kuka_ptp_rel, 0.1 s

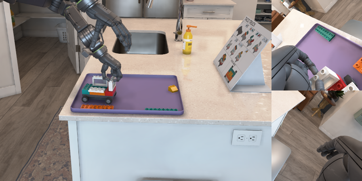R joints 120 29 -118 101 -103 61 -103, 576 -82 339, 0 0 -100, 100 0 0, 81, tips 13 -10 103, 18 89 104, 3 90 105, -11 90 102, -24 88 86. L joints 60 63 -89 111 33 -51 68, 500 262 89, -2 -1 -100, -100 2 2, 6, tips 15 -26 90, 15 -50 92, 5 -38 53, -9 -36 47, -18 -35 42. Torso joints 909. Base. Camera 779 -954 588, -14 91 -40, 99 15 1

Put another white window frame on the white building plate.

L: GRIP(7.7)
L: SET_thumb({thumb_x 0.1, thumb_y 1.0, thumb_z 0.0})
